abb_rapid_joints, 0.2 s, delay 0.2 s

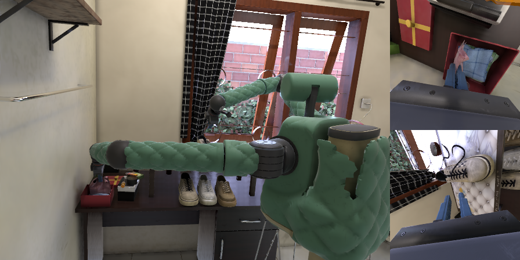R joints 125 25 -108 120 77 -95 30, 696 -23 1183, 62 -34 -71, -62 34 -71, 20. L joints 88 51 -103 65 102 -55 70, 996 535 840, 33 -19 -93, -81 45 -38, 3. Torso joints 628. Base. Camera -511 1065 1457, 76 -62 -19, -62 -78 6
T_ROB_R: MoveAbsJ [125.0,24.7,-107.7,120.1,76.8,-95.4,29.8], vmax, fine, tool0;
T_ROB_R: g_MoveTo 19.6;
T_ROB_L: MoveAbsJ [88.0,51.4,-102.6,64.7,102.2,-55.1,70.4], vmax, fine, tool0;
T_ROB_L: g_MoveTo 2.7;
Set_torso [628.0];
Set_base [0.0,0.0,0.0];

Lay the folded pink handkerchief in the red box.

T_ROB_R: MoveAbsJ [125.1,24.7,-107.7,120.0,76.9,-95.4,29.7], vmax, fine, tool0;
T_ROB_L: MoveAbsJ [86.5,52.8,-105.6,66.0,101.2,-55.7,70.9], vmax, fine, tool0;
T_ROB_L: g_MoveTo 0.0;
Set_torso [627.1];
